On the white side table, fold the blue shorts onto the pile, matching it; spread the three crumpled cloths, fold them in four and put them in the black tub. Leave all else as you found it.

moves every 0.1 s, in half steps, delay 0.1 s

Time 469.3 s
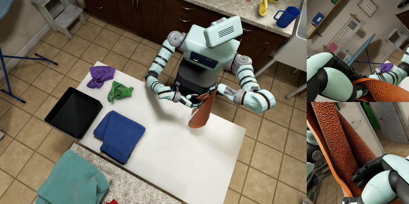C568 R566726346589523539540500409025t513521604i518559605m504558605e498765403 L570679334467592520579539453000t513465604i518458605m503458605e635706339

R464492494500488500500t504535485i499478492m500489496
R462490495499488498500t504532485i499479492m500488496
R462490495499486498500t502517492i500488495
R466492495500488500500t501510496i500491497m500495499
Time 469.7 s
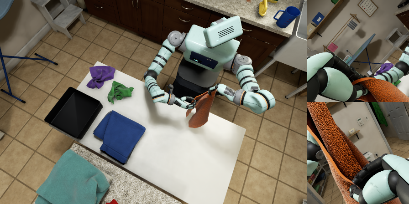C568 R557725344585522548549500413000t514539599i516549603m503552603e497760402 L569679334467592520579539453000t513465604i518458605m503458605e635706339

R473492497498490501500t500503500i501495499m500497500
R486494501t499499501i500497500m501498500
R497496502t499497502i500498500m501498500
Rt499495502i500498500m500499500
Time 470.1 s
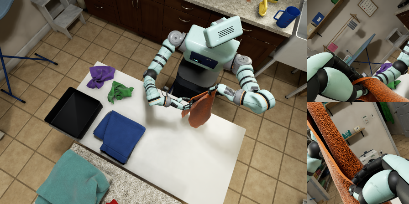C568 R554725343583523552553499415000t514538601i517550604m504551604e497757401 L569679334467592520579539453000t513465604i518458605m503458605e635706339

Rt499495502i501500500
Rt499495502m500500501
Rt499496502i500502501
Rt500496502m500501501
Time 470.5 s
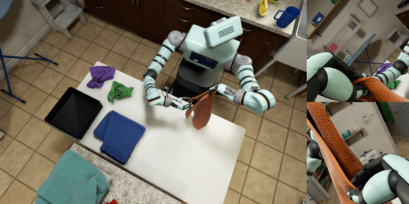C568 R554725343583523552553499415006t513532603i518550604m504551605e497757401 L569679334467592520579539453000t513465604i518458605m503458605e635706339

hold
Rt500499500m500499500
Rm500499500
Rt500496500i500502500m500502500
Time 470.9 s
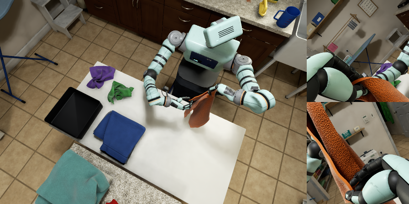C568 R554725343583523552553499415009t513530604i517551605m504551605e497757401 L569679334467592520579539453000t513465604i518458605m503458605e635706339

Rt500492500i500505500m500506500
hold
hold
hold
